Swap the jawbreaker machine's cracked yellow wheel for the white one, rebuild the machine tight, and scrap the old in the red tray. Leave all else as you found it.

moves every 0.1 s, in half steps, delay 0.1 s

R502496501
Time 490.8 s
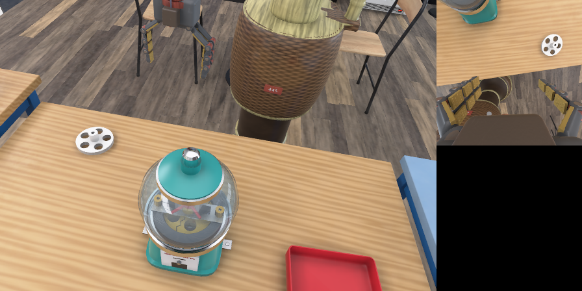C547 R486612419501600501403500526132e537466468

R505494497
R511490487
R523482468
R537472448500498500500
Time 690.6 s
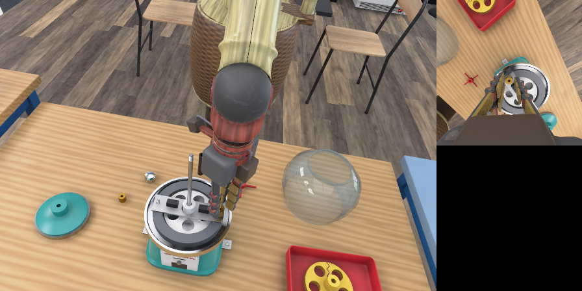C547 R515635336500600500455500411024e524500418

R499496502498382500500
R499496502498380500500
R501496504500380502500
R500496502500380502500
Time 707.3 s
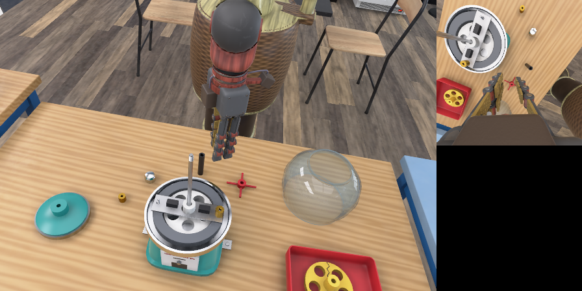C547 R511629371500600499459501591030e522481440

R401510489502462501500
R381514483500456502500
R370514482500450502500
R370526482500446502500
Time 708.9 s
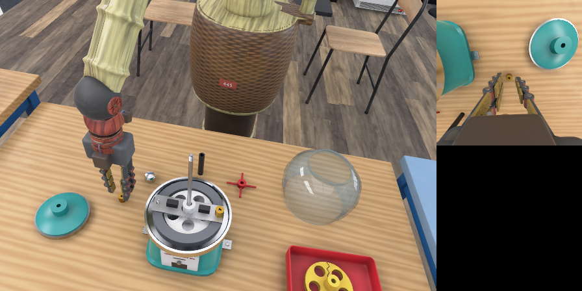C547 R455664362500600500402500519031e489514423

hold
hold
R502496501
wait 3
R502508501
R502520501500500500479
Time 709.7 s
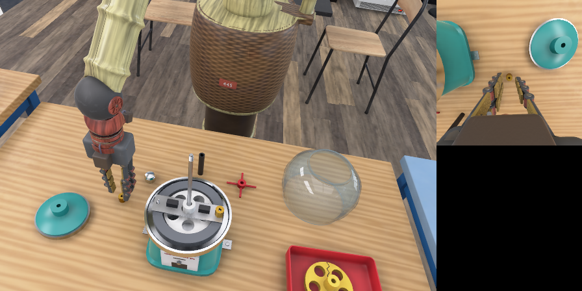C547 R455664362500600500402500519031e489515422

R502528501
R500524500500500500477
R500514502
R500502502
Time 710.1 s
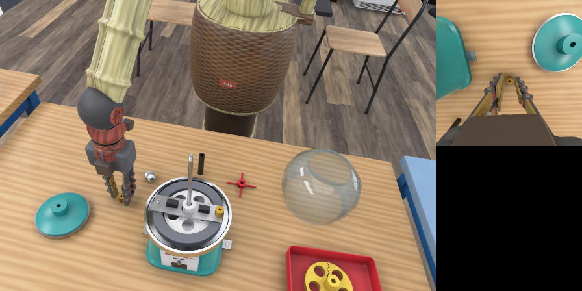C547 R455670362500600501402500519023e488519421

hold
hold
hold
hold
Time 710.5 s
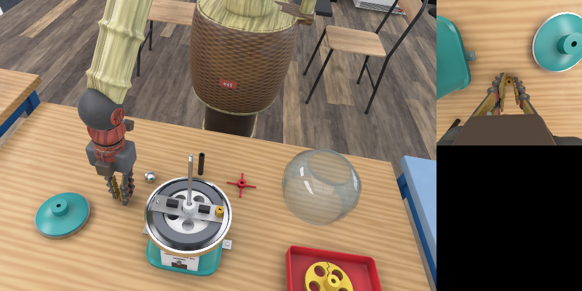C547 R455670362500600500402500519017e488519421

hold
R502494501
R502484501
R502472501498498500500
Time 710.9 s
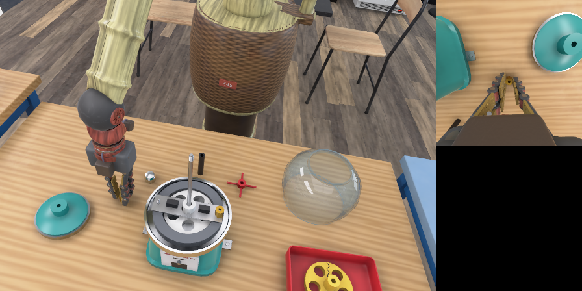C547 R456669362500600500402500519017e488518421

R502456500500490500500
R504446499500480500500
R507444496500464500500
R513450493500446500500
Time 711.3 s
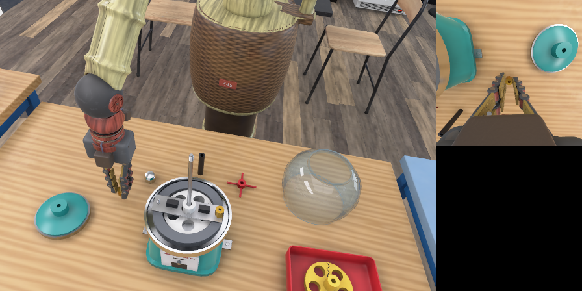C547 R456661362500600500400500509017e489513423

R516448490500428502500
R518442489502416501500
R520432487502404500500
R521428485500396500500
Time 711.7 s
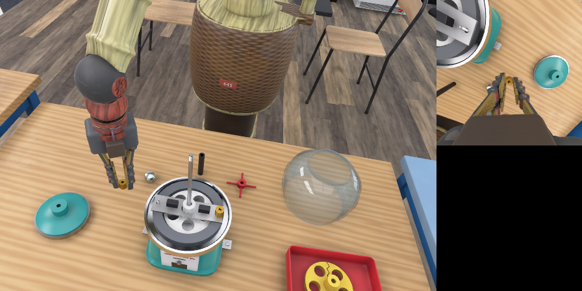C547 R460648359500600500415500448017e494504425

R521426483500392500500
R525430484500392500500
R534438477500392500500
R540446470500392500500
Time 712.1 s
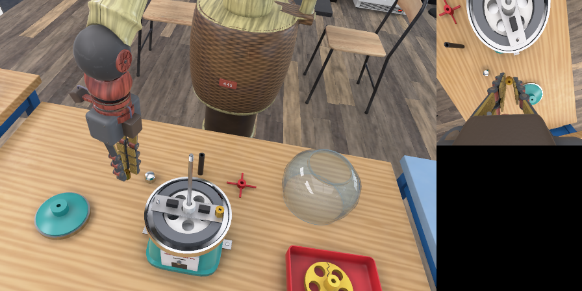C547 R465634355500600500477500403017e499496428

R545454465502392501500
R550462461500394500500
R549472464500402500500
R543478467500414500500
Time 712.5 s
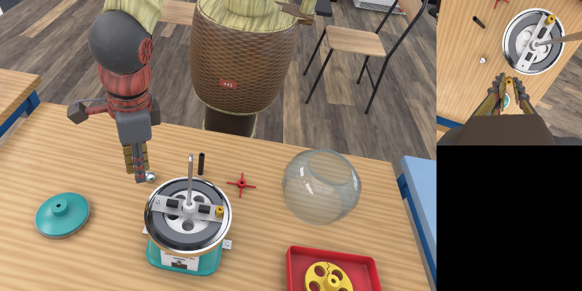C547 R475626347500600500550501414017e505494426

R539486472500428500500
R532496478500442498500
R521512485498458499500
R512526491498472500500
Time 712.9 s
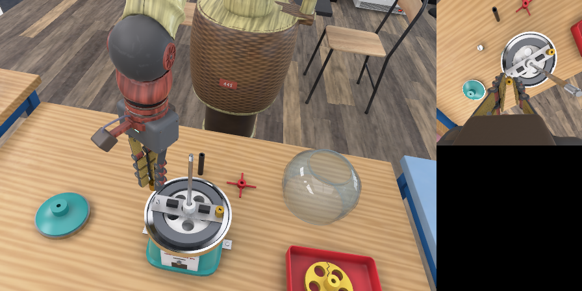C547 R482626341500600500582500443017e508496423

R505532497500486500500
R502526500
R500512502
R499502504498500500500
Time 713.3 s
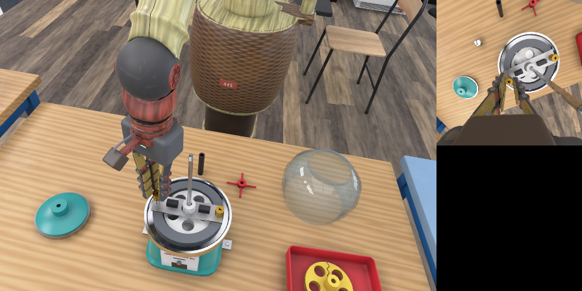C547 R483632340500600501586500449017e508499421

hold
hold
hold
hold
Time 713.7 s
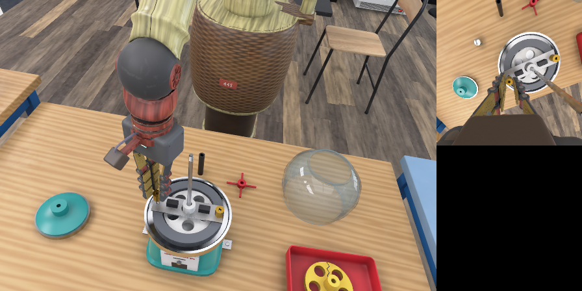C547 R483632341500600500586500449017e508499421

hold
R499496502
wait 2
R499500502
R499504502
R501508504
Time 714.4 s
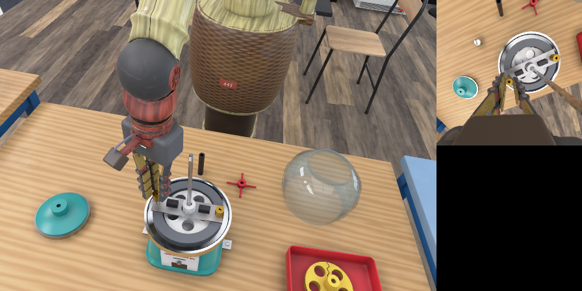C547 R482633341500600500586500449017e508500421

R501508504
R501508504
R499508502
R499512502
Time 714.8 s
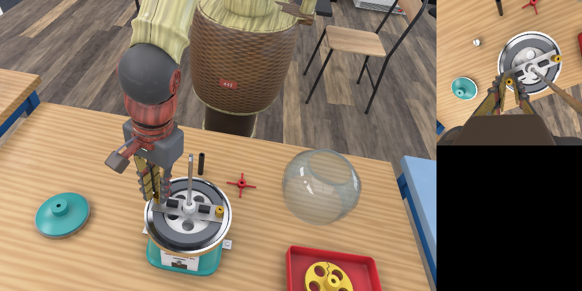C547 R483634341500600500586500449017e508501420

R496508501
R499496502
hold
hold
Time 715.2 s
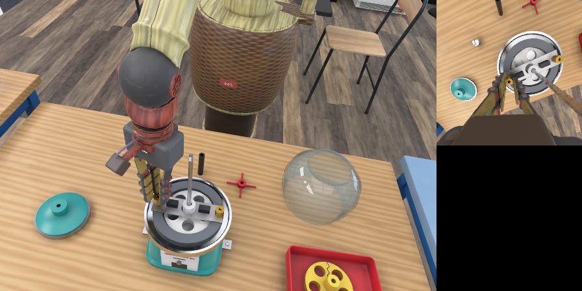C547 R483636341500600500586500449017e508501420

hold
hold
hold
R496496501500532500500
R496496501500568500500
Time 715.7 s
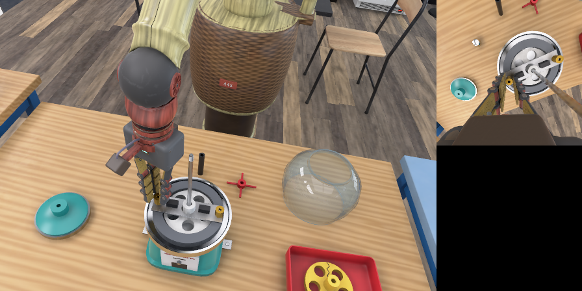C547 R483636341500600500581500442017e508501420

R496496501498596500500
R496496501498612500500
R496496501500620498500
R496498501500620498500
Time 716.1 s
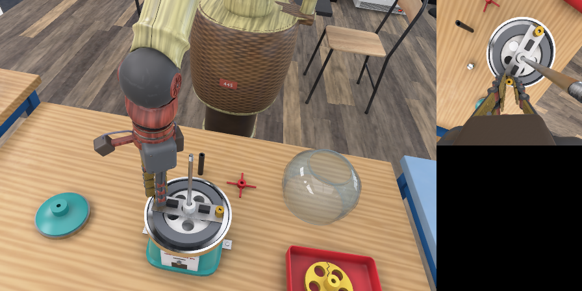C547 R483636341500600500519500402017e508501420

R497498503500620500500
R497498503498620500500
R497496503498622500500
R497496503500622500500
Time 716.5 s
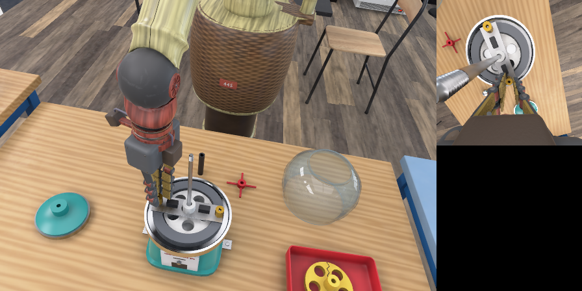C547 R483636341500600500437500422017e508501420

R497498503500620498500
R497498503500620498500
R497498505500622498500
R497498505500622500500
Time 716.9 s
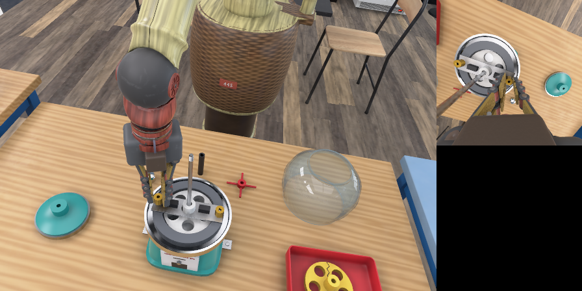C547 R482636341500600500400500498016e507501420

R497498505500620500500
R499498504500620498500
R499498502500620498500
R499498502500620498500
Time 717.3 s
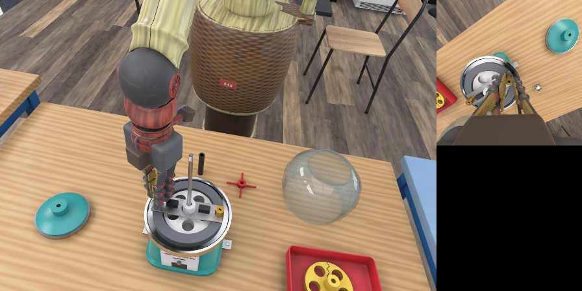C547 R482636341500600500427500568016e507501420

R499496502500620498500
R499496502500620498500
R499496502498620500500
R499498502498620500500
